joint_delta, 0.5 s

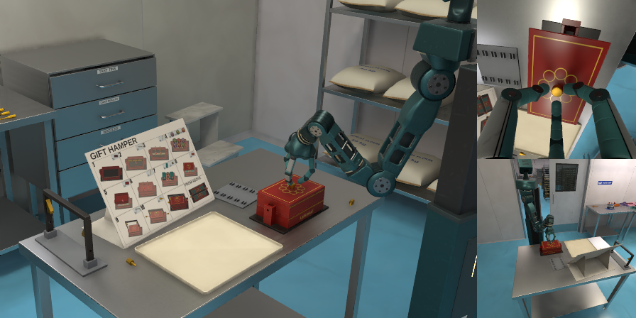R joints -57 13 126 -40 -105 -140, 349 264 129, 12 5 -99, -99 9 -12, 27, tips 0 -22 152, 19 11 152, -19 11 152. Torso joints 724. Base. Camera -981 1376 936, 76 -51 -40, -54 -84 4

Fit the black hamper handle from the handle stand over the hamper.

R535469617515513498508t500496500i503502500m496502500 B500500500
